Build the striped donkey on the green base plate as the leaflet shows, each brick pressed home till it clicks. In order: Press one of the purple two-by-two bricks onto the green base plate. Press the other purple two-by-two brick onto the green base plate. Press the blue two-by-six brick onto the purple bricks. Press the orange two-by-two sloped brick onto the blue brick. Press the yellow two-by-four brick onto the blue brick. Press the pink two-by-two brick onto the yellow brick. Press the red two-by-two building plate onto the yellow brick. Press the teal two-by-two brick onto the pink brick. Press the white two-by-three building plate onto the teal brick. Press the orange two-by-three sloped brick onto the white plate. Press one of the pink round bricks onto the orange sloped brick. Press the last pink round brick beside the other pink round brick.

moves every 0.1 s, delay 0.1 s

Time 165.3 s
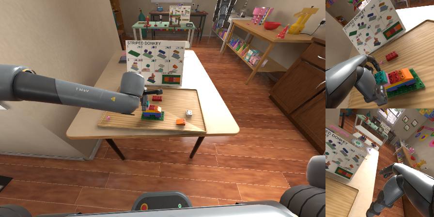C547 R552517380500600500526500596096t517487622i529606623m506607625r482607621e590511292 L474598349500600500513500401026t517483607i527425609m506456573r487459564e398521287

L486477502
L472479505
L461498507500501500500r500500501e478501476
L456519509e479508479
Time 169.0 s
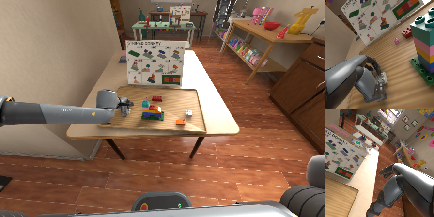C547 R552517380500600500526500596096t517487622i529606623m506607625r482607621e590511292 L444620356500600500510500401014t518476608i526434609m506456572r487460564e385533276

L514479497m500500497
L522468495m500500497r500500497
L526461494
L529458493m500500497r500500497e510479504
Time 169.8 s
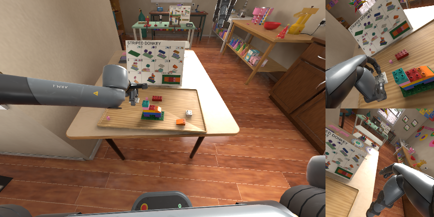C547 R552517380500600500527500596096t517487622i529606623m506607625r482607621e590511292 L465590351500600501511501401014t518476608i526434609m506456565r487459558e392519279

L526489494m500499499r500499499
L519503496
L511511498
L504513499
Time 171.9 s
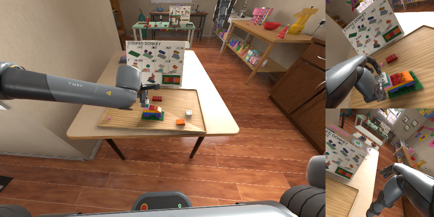C547 R552517380500600500526500596096t517487622i529606623m506607625r482607621e590511292 L475595350504600498509498400014t517475608i526434609m506455564r487458557e396521285

L499512500r500499500
L499512499t502483493
L499513500
L499512500
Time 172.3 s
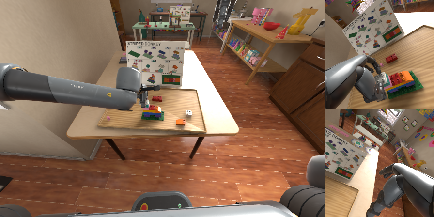C547 R552517380500600500526500596096t517487622i529606623m506607625r482607621e590512293 L475596350504600499509499400014t517475608i526434609m506455564r486457557e396522286

L499508500
L499504499
L499503499
hold
hold
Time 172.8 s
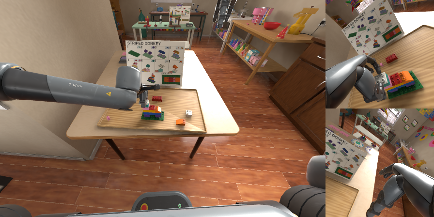C547 R552517380500600500527500596096t517487622i529606623m506607625r482607621e590511292 L475595349504600498509498400014t517475608i526434610m506455564r486457557e396521285

hold
Lt502487495i499514493
Lt501495498i500505498
Lt500501500i500499500
Lt500502500
Lt500503500i500498500
Lt500503500i500497500
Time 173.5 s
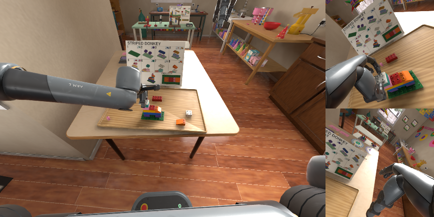C547 R552517380500600500526500596096t517487622i529606623m506607625r482607621e590511292 L475596349504600498509497400016t517477608i526433609m506455564r486457557e396521285

Lt500506500i501492500m500500502r500501501
Lt500506500i501491500m500501505r500501505
Lt500503500i500494500m500500506r500503507
Lm500500506r500502507
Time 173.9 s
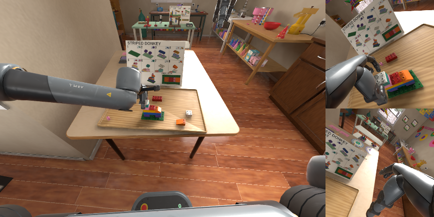C547 R552517380500600500527500596096t517487622i529606623m506607625r482607621e590511292 L475596349504600498509497400027t517483608i527424609m506456568r487458561e396521285

L500498500m500500506r500501505
L501491500i500501500
L505486498m500500503
L520490493500500501500r500500501
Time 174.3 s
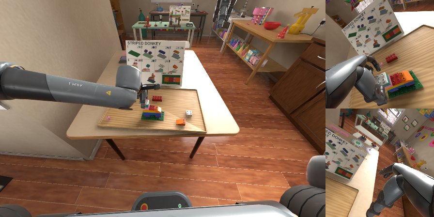C547 R552517380500600500526500596096t517487622i529606623m506607625r482607621e590511292 L475594349504600498509497400026t517483608i527425609m506456574r487460566e396521285

L535498489m500500501e525494518
L544509487501501501500e532498524
L547517486501501501500e536503526
L546520485501501501500
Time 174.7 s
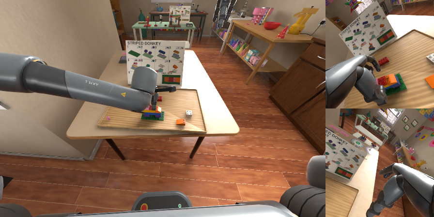C547 R552517380500600500527500596096t517487622i529606623m506607625r482607621e590511292 L493596344502600498508498400026t517482608i527425609m506456575r487460567e409519294

L546520485501501502500
L545519485501501501500
L542518486501501501500e541510516
L535518488e537509512
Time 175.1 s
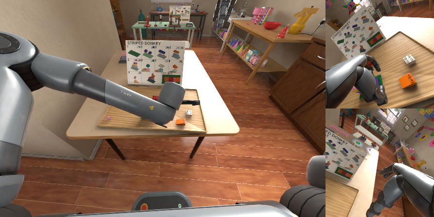C547 R552517380500600500527500596096t517487622i529606623m506607625r482607621e590511292 L512604337500600499507499400026t517482608i527425609m506456575r487460567e428524303

L526517491e528510508
L516515495e517509505
L507512498
L502507499
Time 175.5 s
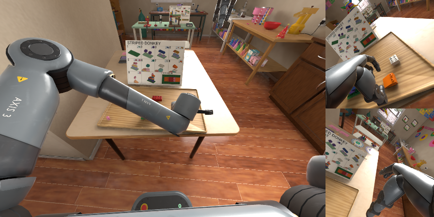C547 R552517380500600500527500596096t517487622i529606623m506607625r482607621e590511292 L520610335499600500507500400026t517482608i527425609m506456575r487460567e436527305

hold
hold
hold
L502506502501500499500
L504512503
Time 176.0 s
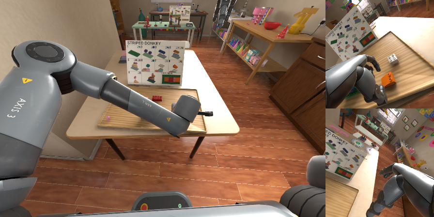C547 R552517380500600500526500596096t517487622i529606623m506607625r482607621e590511292 L520611335500600500507500400026t517482608i527425609m506456575r487460567e437528306

L504516502
L502516501
L500513501
L500510500
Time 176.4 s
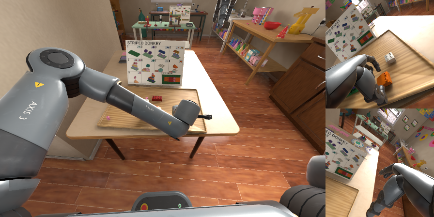C547 R552517380500600500526500596096t517487622i529606623m506607625r482607621e590511292 L521618336500600501507501400026t517482608i527425609m506456575r487460567e439533307

L500505499
hold
hold
Lt501497500i500503500
Lt501495500i500505500
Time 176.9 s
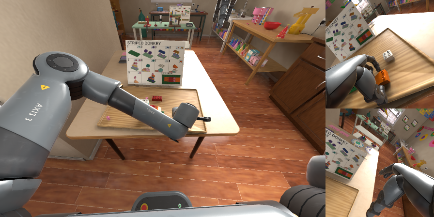C547 R552517380500600500526500596096t517487622i529606623m506607625r482607621e590511292 L521620336500600501507501400025t517482608i527425609m506456575r487460567e439534307

Li499505500
Li500505500
Lt500498500i500505500
Lt500498500i500505500
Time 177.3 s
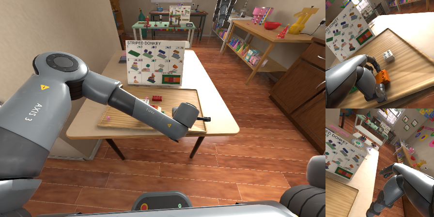C547 R552517380500600500526500596096t517487622i529606623m506607625r482607621e590511292 L521620336500600501507501400018t518478608i526431609m506456575r487460567e439534307

Lt500502499i500501499
Lt500497498i500505497m500500499r500500499
Lt501491497i500509495m500500497r500500497
L500500500t501486496i499512494
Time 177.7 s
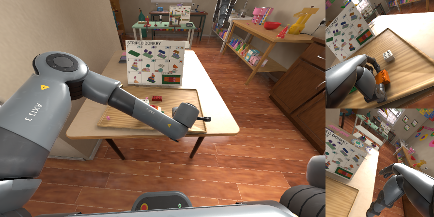C547 R552517380500600500527500596096t517487622i529606623m506607625r482607621e590511292 L521620336500600501507501400017t517478607i526433609m506456575r487460566e439534307

L500499500i499511495m500500497r500500497
L499491500t502487496i499513495m500500497r500500497
L496480501t502487496i499514494m500500497e493486497
L485470504m500500497r500500497e482477493
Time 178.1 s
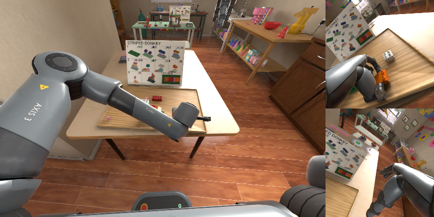C547 R552517380500600500526500596096t517487622i529606623m506607625r482607621e590511292 L521617336500600501507501400014t517476607i526433609m506456570r487459562e438531307

L473464507500499500500m500500497r500500497
L463463509
L458465511500499500500m500500497r500499497
L456468512e458482479
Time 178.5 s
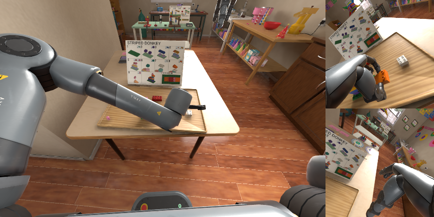C547 R552517380500600500526500596096t517487622i529606623m506607625r482607621e590511292 L508602339501600501508501400014t517475608i526434609m506456567r487459559e422522301

L456468512499498500500m500500497e460481475
L455469512m500499498r500499499
L455473512500499501500
L456481513
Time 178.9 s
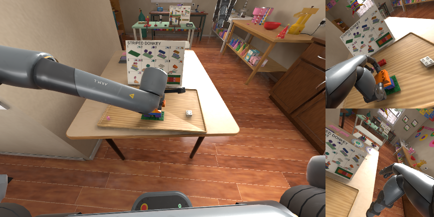C547 R552517380500600500526500596096t517487622i529606623m506607625r482607621e590511292 L489589345501600501510500400015t517475608i526434609m506455564r487458557e404516289

L461492511
L470503509
L480510506e490503492
L490512503
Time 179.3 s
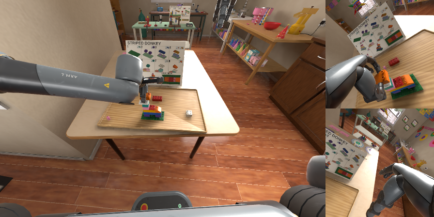C547 R552517380500600500526500596096t517487622i529606623m506607625r482607621e590511292 L475586349501600501510501400015t517475608i526434609m506455564r486458557e397517283

L497510501
L500507500500499500500
hold
hold
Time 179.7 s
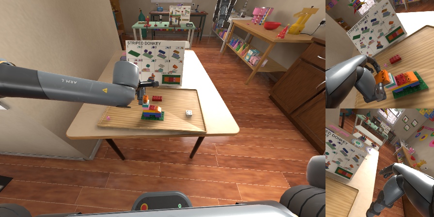C547 R552517380500600500526500596096t517487622i529606623m506607625r482607621e590511292 L472590349500600501510501401015t517475608i526434609m506455564r486458557e396519283

hold
L501501499501499499500
L502502499501497498500
L501502500
L501502500
